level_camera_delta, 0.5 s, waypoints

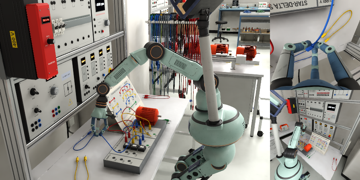R -233 762 1325, -17 94 -31, -83 -31 -47, 5, tips 0 -21 146, 5 0 147, -5 2 148. Base. Camera 881, -1 36 93, 100 3 0

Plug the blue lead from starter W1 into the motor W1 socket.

R520437508468576512509t500514494i478489484m523488483 B500500500
